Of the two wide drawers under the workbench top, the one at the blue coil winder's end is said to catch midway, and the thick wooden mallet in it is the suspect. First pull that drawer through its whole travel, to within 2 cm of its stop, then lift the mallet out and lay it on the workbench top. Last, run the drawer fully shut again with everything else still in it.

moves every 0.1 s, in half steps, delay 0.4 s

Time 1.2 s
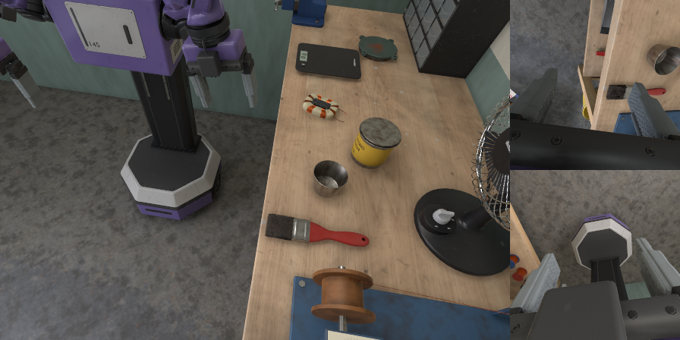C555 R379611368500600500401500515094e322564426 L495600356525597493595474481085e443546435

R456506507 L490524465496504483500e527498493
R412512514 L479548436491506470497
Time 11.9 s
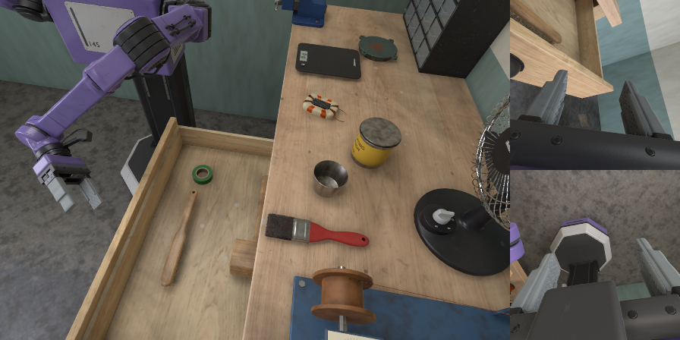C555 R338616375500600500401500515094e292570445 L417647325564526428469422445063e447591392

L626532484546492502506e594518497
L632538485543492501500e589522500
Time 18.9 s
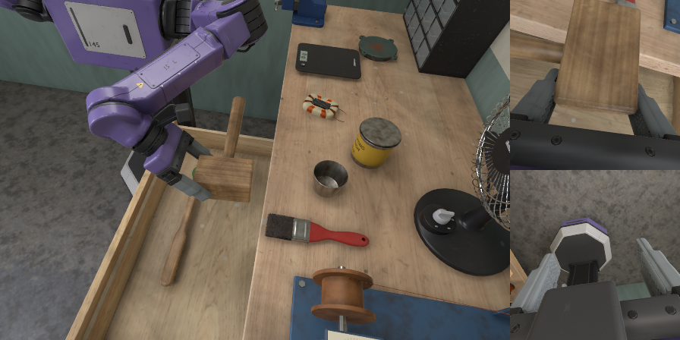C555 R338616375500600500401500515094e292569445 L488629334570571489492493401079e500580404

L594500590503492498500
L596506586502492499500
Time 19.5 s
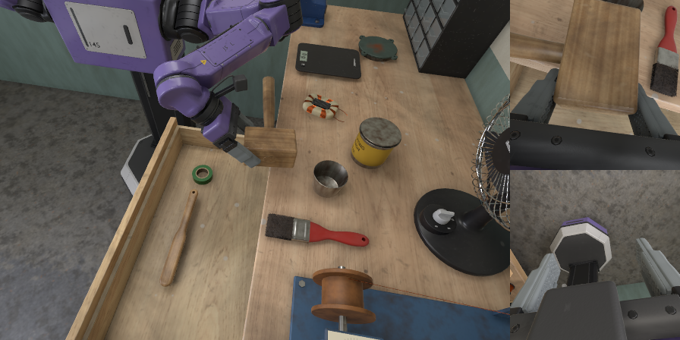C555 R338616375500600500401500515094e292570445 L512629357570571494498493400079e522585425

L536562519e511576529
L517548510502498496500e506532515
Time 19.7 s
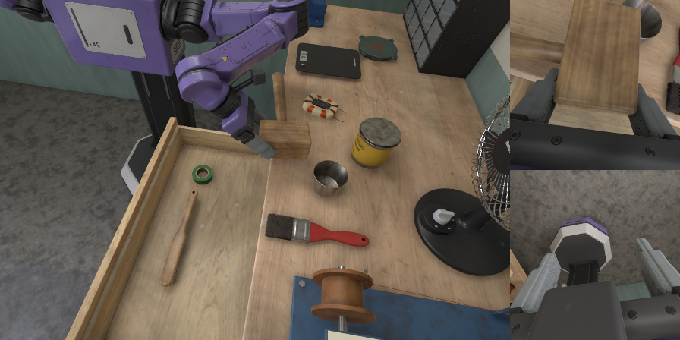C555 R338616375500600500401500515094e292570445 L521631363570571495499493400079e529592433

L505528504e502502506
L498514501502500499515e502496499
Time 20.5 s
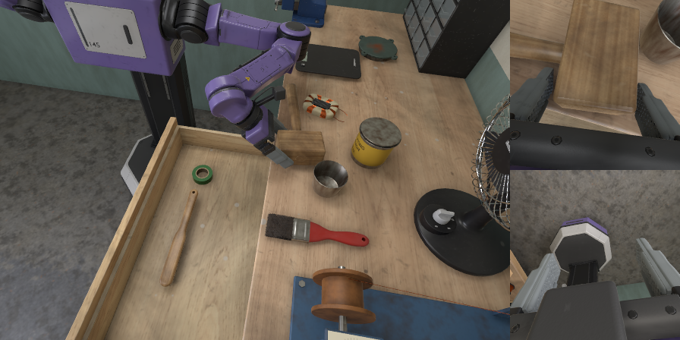C555 R338616375500600500401500515094e292570445 L531645369571571495500493400094e534614444

L487488502
L474476501
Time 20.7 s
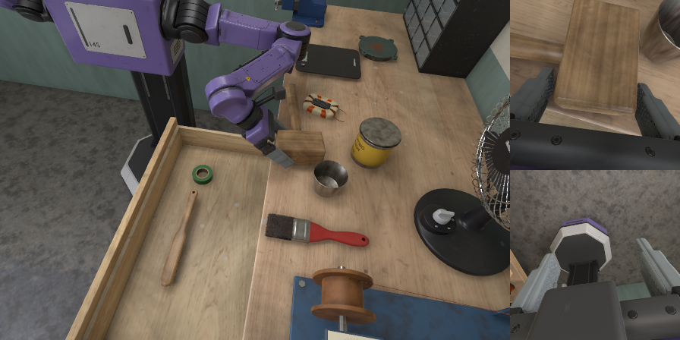C555 R338616375500600500401500515094e292570445 L531645369571571496500493400094e534614444

L464468501
L466468500
L468470503
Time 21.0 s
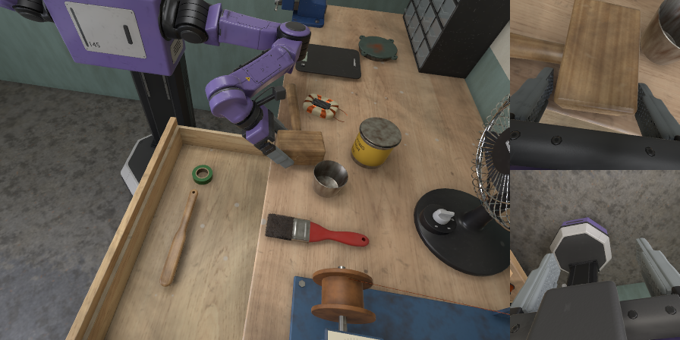C555 R338616375500600500401500515094e292570445 L531645369571571496500494400094e534614444

L471470504
L459468505
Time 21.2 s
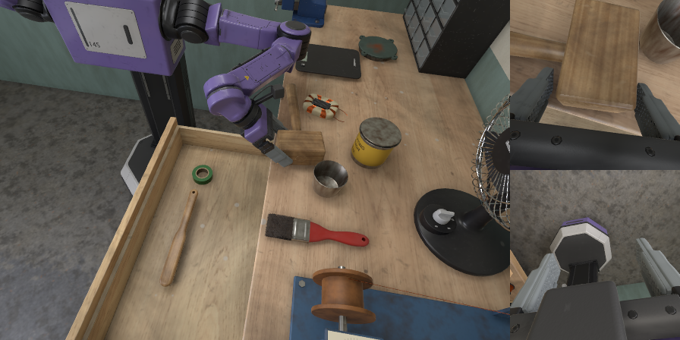C555 R338616375500600500401500515094e292570445 L529643369571571496500494400094e534613443

L437464501
L408468499502502499485
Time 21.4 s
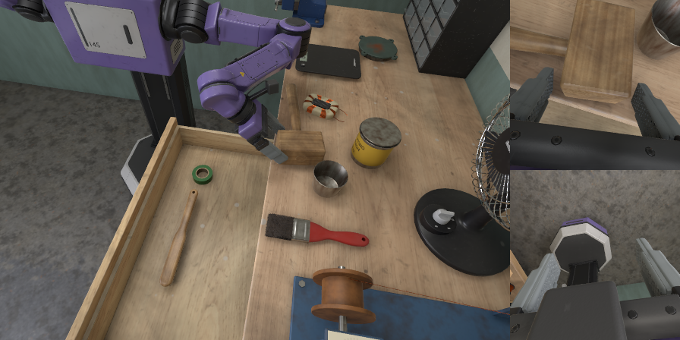C555 R338616375500600500401500515094e292570445 L526640369571571496500494400094e534610441

L384478497503504500500
L369490495503504500486
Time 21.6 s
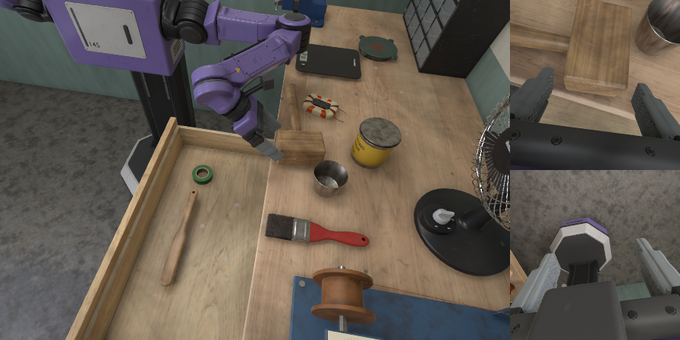C555 R338616375500600500401500515094e292570445 L523638369571571495500493400094e533605440

L363496494501504502500
L363500494501504502489
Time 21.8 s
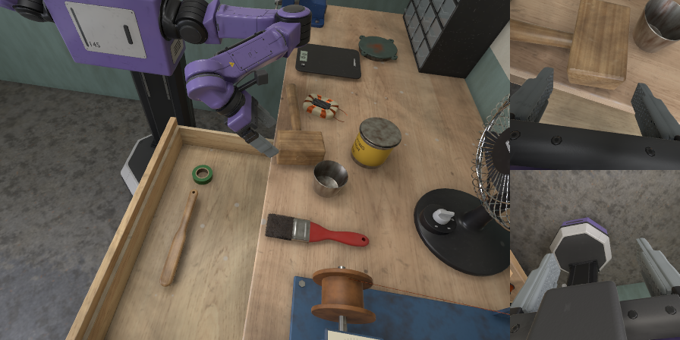C555 R338616375500600500401500515094e292570445 L519635370571570496500493400094e532599438

L363504494502506503500e404438431
L362508496502506503489e400452432
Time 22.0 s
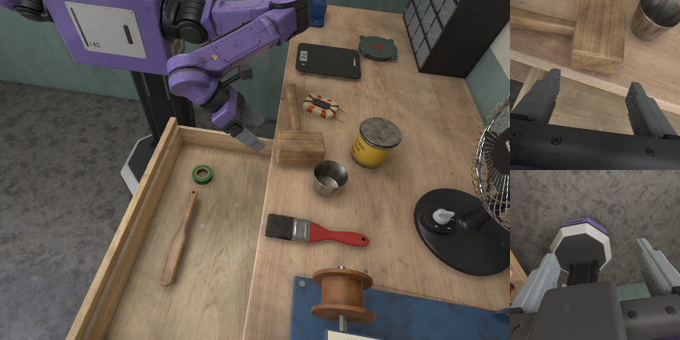C555 R338616375500600500401500515094e292570445 L510632370571570495499494400079e527588434

L363512494502506503500e396464434
L363514494501506502488e390470439
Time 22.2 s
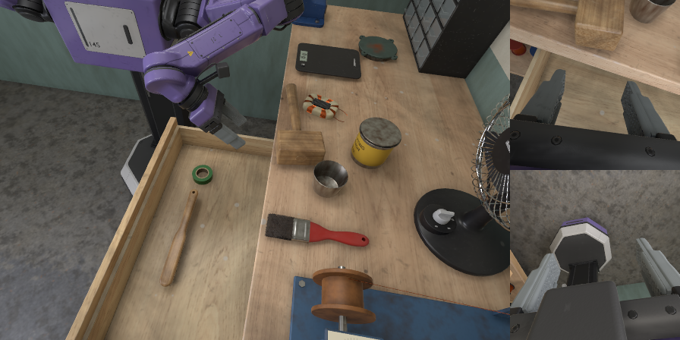C555 R338616375500600500401500515094e292570445 L498632369571570495498495400068e520578428

L363518494501506502500e388480443
L363522494501506502488e384490448
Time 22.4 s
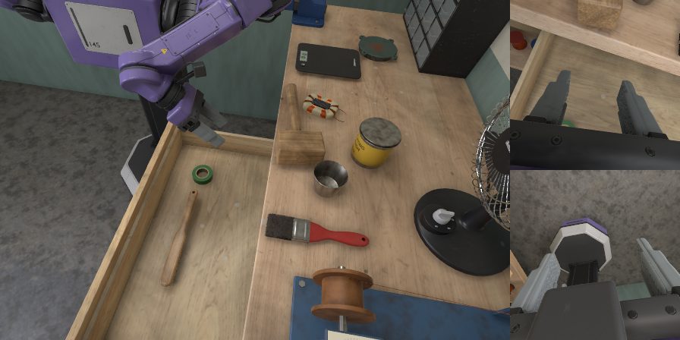C555 R338616375500600500401500515094e292570445 L486632369571570495497495400057e511572422

L366528495502506503500e383500451
L368532494502506503488e383510456
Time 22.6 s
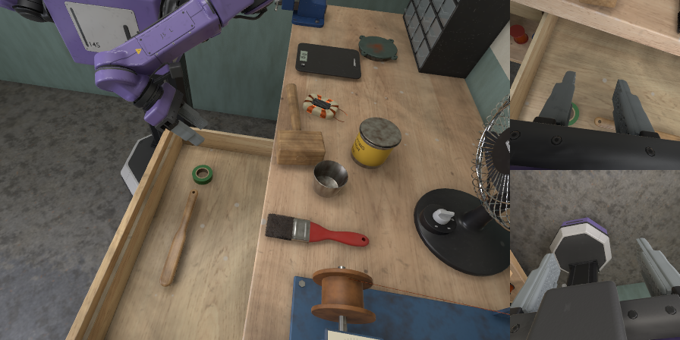C555 R338616375500600500401500515094e292570445 L475633368571570494495496400046e502568416

L368536494501506502500e383520461
L377550492501506502490e389536461
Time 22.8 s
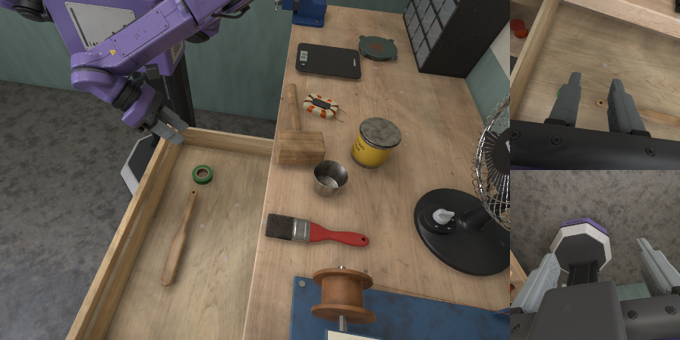C555 R338616375500600500401500515094e292570445 L463634368571570493494496400034e492566411

L393570491501506502500e400554461
L420596488504506502500e427570459
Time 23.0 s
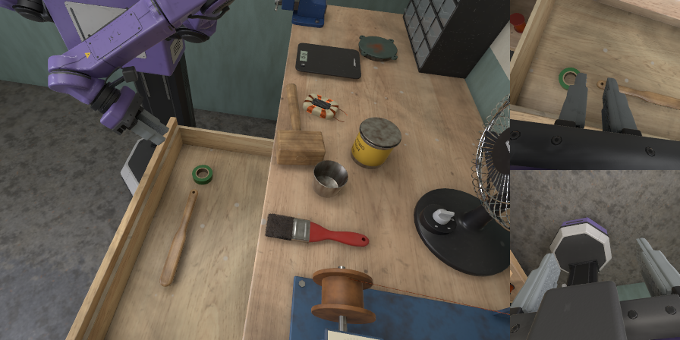C555 R338616375500600500401500515094e292570445 L451636367571570492492497400022e481565406

L454616484e453582458
L482628481501506502500e474590457
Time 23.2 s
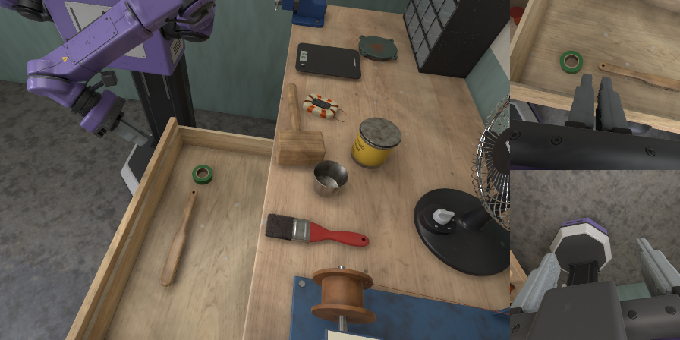C555 R338616375500600500401500515094e292569445 L440639367571570492491498400010e471566403

L500634480e489594461
L513632481501504502500e500594466
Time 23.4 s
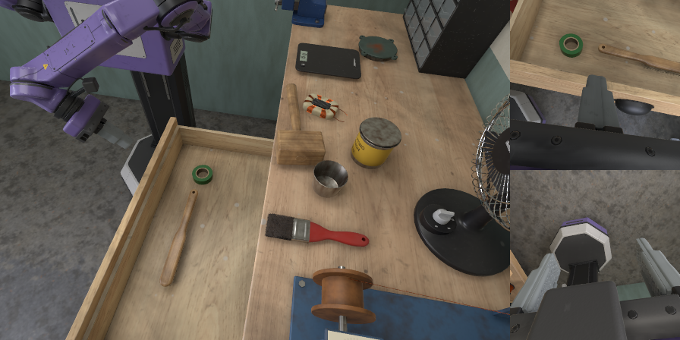C555 R338616375500600500401500515094e292569445 L430644366571570491489498401000e461570400

L526624481501504502500e510584473
L537600483e522568479
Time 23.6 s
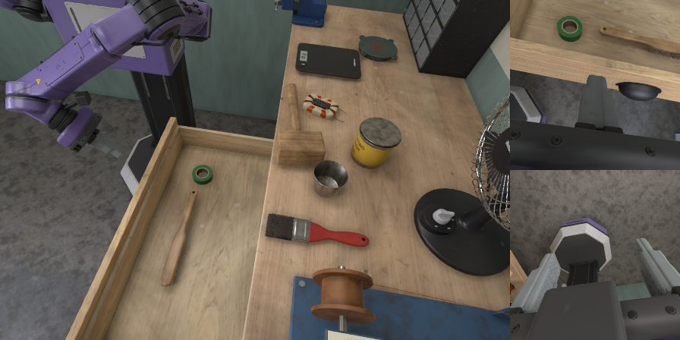C555 R338616375500600500401500515094e292570445 L424653365571570491488500401000e456577396

L545570487e532544487
L539538492e531524492
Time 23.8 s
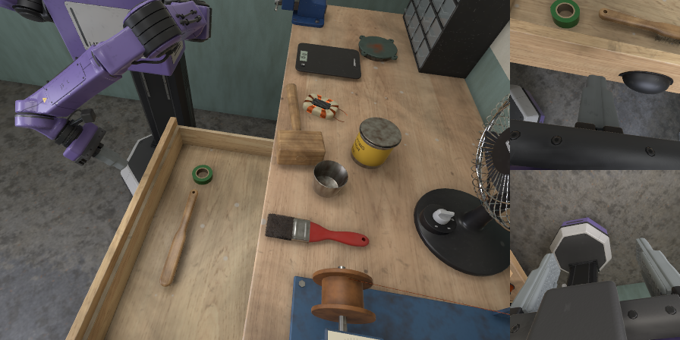C555 R338616375500600500401500515094e292570445 L424665364571570490487500401000e454585393

L524516495
hold
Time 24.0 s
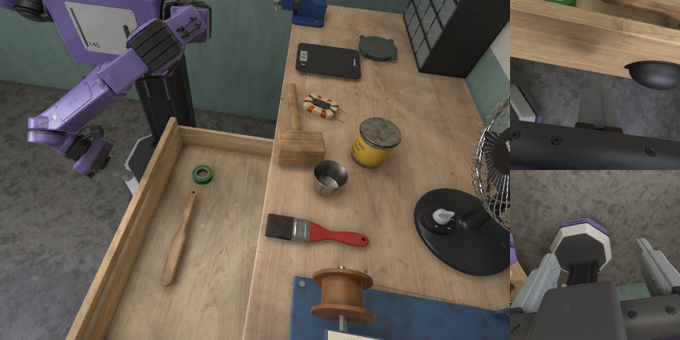C555 R338616375500600500401500515094e292570445 L425676362571570490486500401000e454592390

hold
hold
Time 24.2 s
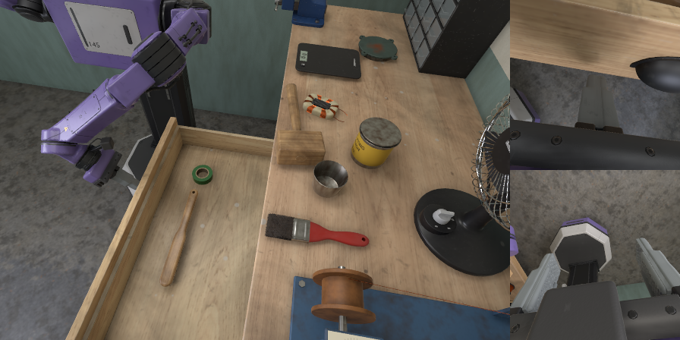C555 R338616375500600500401500515094e292570445 L429683361570570490485500401000e456597389

hold
L514500500
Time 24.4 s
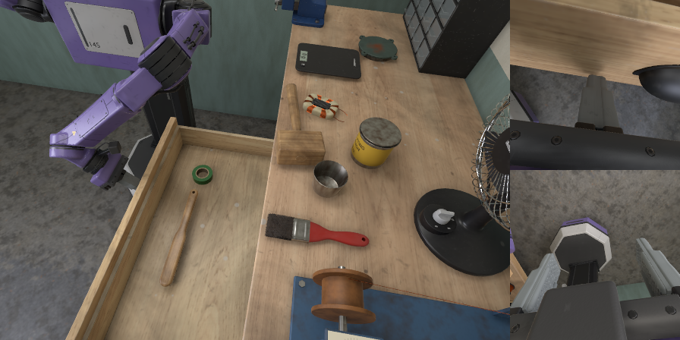C555 R338616375500600500401500515094e292570445 L432685360570571489485500401000e459598388

L529500496
L553500492499500498500
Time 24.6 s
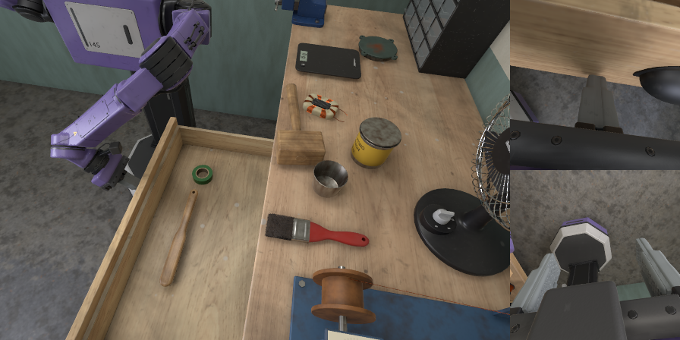C555 R338616375500600500401500515094e292570445 L432685360570571489485500401000e459598388

L571498489498500494500e547494501
L602500484498500487500e561494503
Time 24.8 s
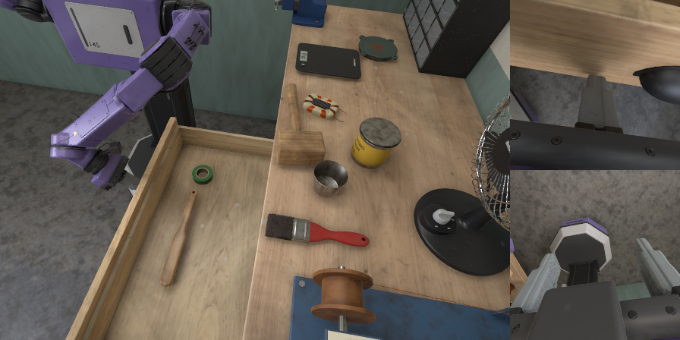C555 R338616375500600500401500515094e292570445 L432685360570571489485500401000e459598388

L624500480497500482500e565496505
L637500478498500480500e569500507
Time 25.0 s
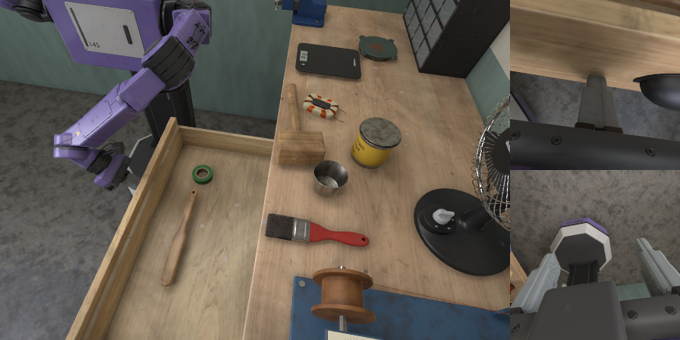C555 R338616375500600500401500515094e292570445 L434685360570571489485500401000e460598388

L641500478497500478500e571502510
L640500479498500477500e568502513
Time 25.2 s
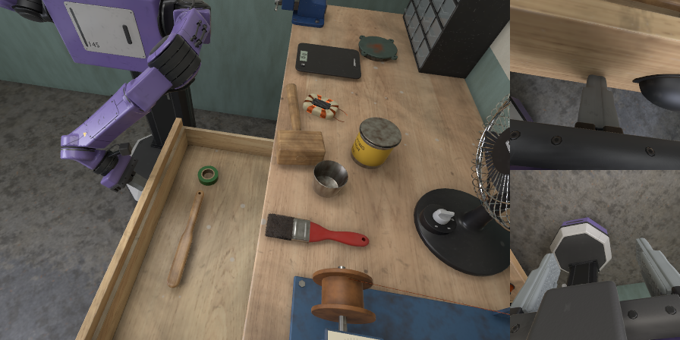C555 R337616375500600500401500515094e292570445 L440685359571569489485499401000e464597388

L640500479497500478500e565502515
L638500480497500478500e563506516
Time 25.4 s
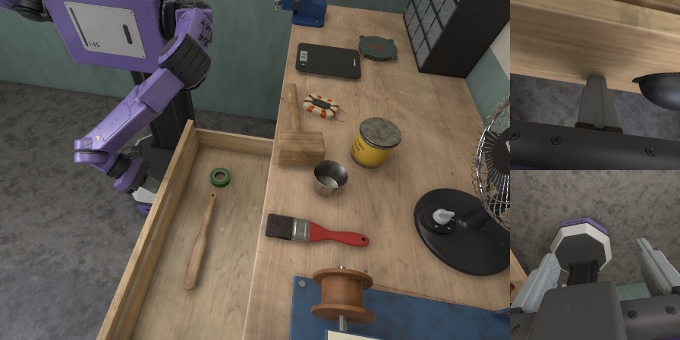C555 R338616375500600500401500515094e292570445 L451685358574566488485499401000e469597388

L637500478497500478500e562512517
L637500478498500480500e561512520
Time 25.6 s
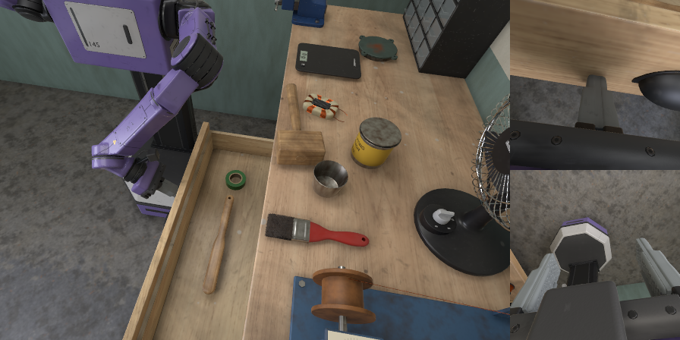C555 R338616375500600500401500515094e292570445 L463685356579561487485499401000e476597389

L637500478498500480500e561514523
L637500478498500480500e555516522
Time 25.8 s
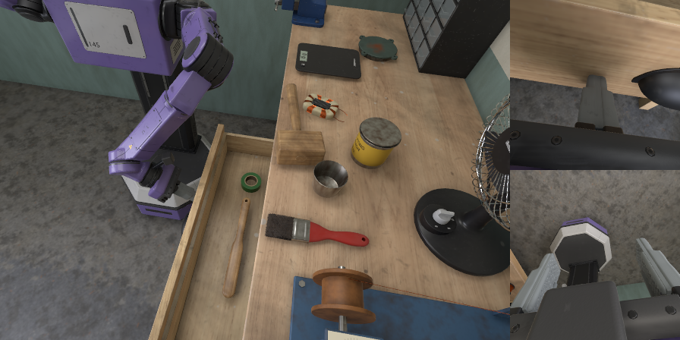C555 R338616375500600500401500515094e292570445 L475685354582555487484500401000e481597391

L635500479497500482500e555516525
L629500481498500487500e554514528
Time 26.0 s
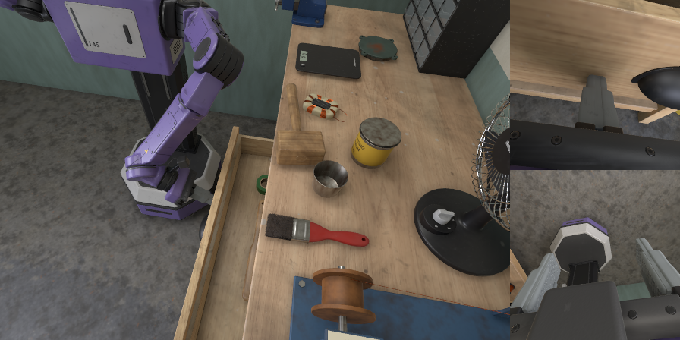C555 R338616375500600500401500515094e292570445 L487685352586549486484500401000e487598392

L619500484e558514533
L598500486
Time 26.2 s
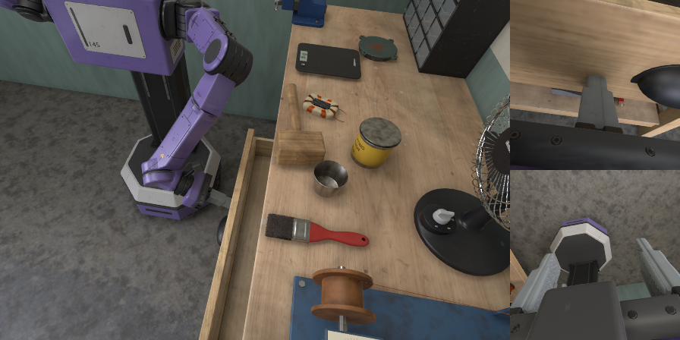C555 R338616375500600500401500515094e292570445 L498685350589544486484500401000e492599394

L575500491
L554500493
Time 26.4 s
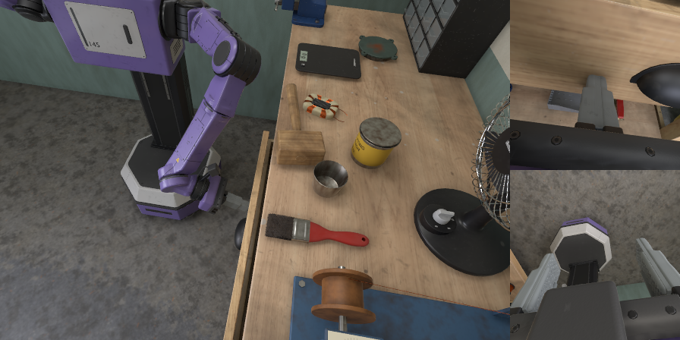C555 R338616375500600500401500515094e292570445 L510685348591539486484500401000e497601396

L540500494
L524500495
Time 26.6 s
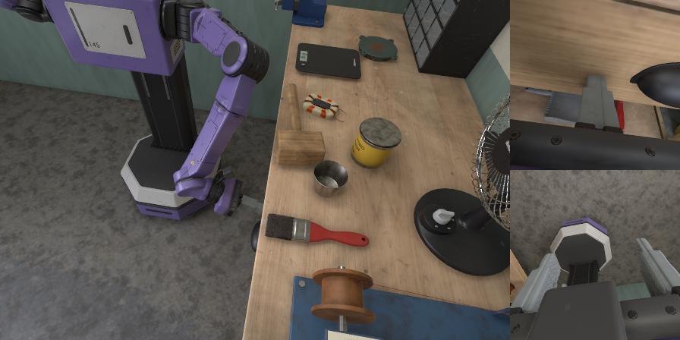C555 R338616375500600500401500515094e292570445 L520685347592537486484500401000e502602399

L510500497
hold
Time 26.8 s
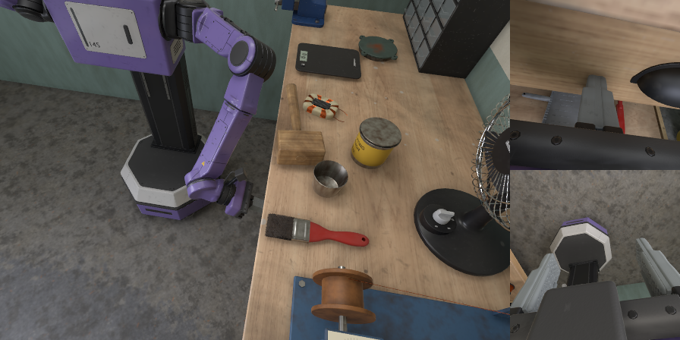C555 R338616375500600500401500515094e292570445 L527685346592537486484500401000e506602401

hold
hold
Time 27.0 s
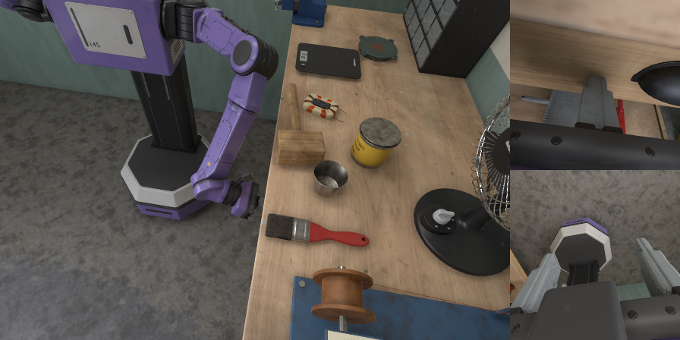C555 R338616375500600500401500515094e292570445 L530685345592537486484500401000e507602402

L490496500
L468492503500500500528
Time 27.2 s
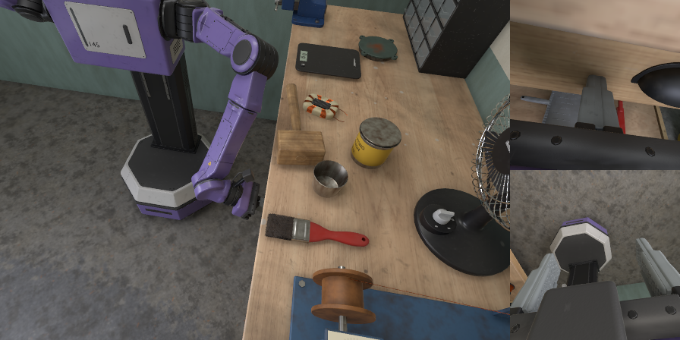C555 R337616375500600500401500515094e292570445 L530685345592537485484500401000e507602402

L434482508e482488488
L406472513500500500540
L391462516500500500540
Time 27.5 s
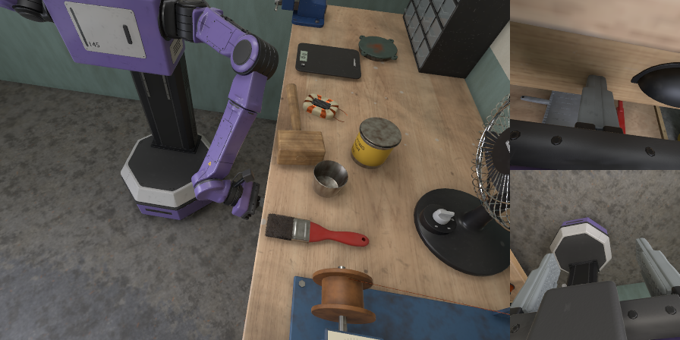C555 R337616375500600500401500515094e292570445 L530685345592537486484500401000e507602402

L391460516500500500540
R500500500 L409466514500498500526e456474480
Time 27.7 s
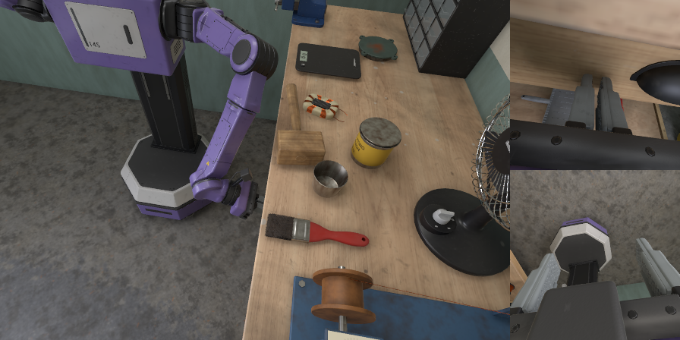C555 R338616375500600500401500515094e292570445 L528685346592537486484500401024e507602402

L432476512
L463486507
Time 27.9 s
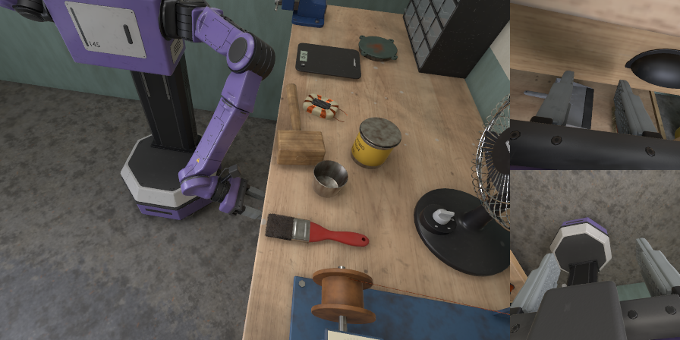C555 R338616375500600500401500515094e292569445 L519682347592538485484500401064e505600401

L485494503500500500500
hold
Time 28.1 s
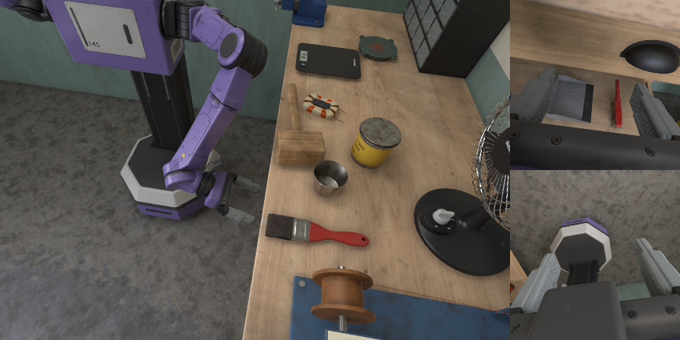C555 R338616375500600500401500515094e292569445 L510678348591538485484500401094e500597398

hold
hold
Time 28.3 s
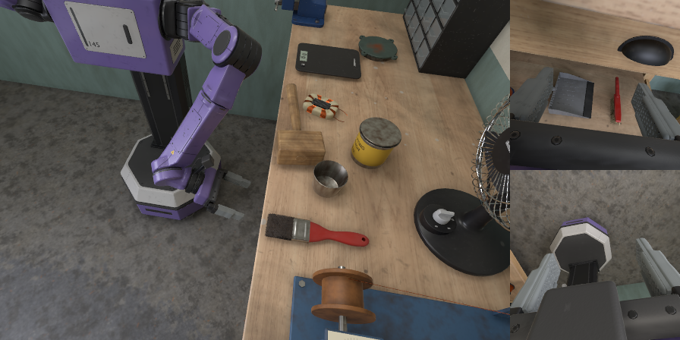C555 R338616375500600500401500515094e292570445 L504677349592538486485500401094e497596397

hold
hold
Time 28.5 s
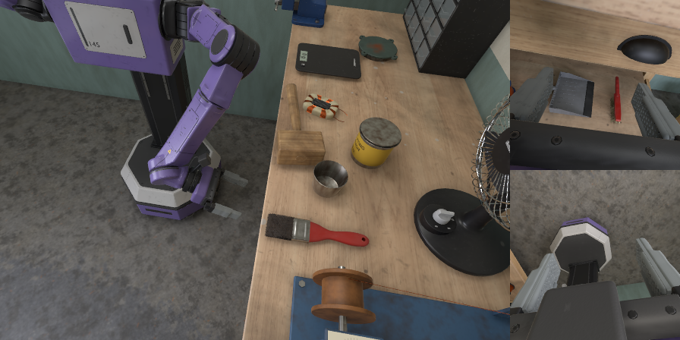C555 R338616375500600500401500515094e292569445 L503676349592537486485500401094e496595396

hold
hold
hold
L498500501
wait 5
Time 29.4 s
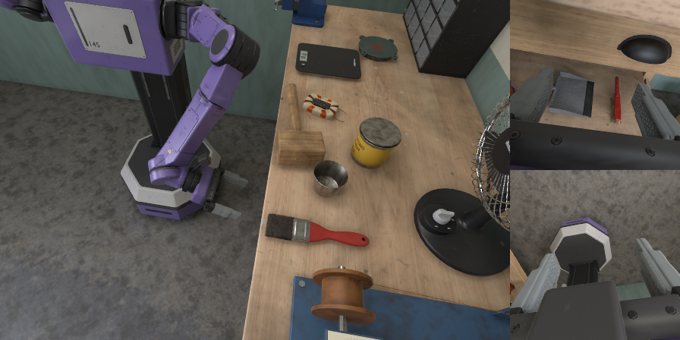C555 R338616375500600500401500515094e292570445 L503676349592538486485500401094e496595396

hold
hold
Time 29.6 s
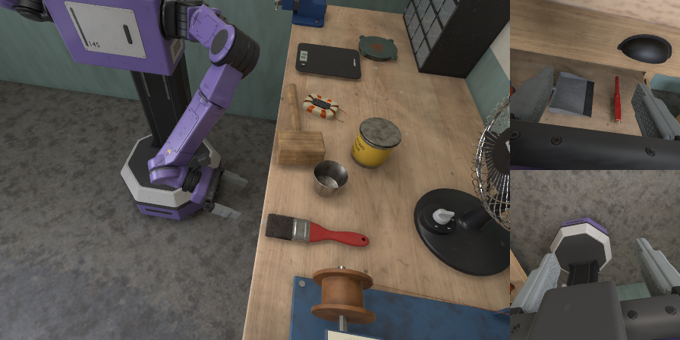C555 R338616375500600500401500515094e292569445 L503676349592537486485500401094e496595396

hold
hold
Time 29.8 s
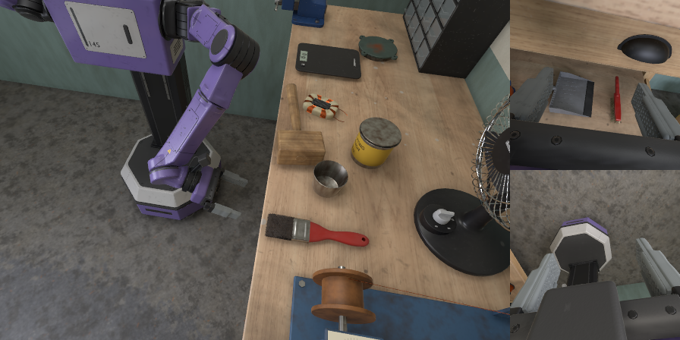C555 R338616375500600500401500515094e292569445 L503676349592537486485500401094e496595396

done
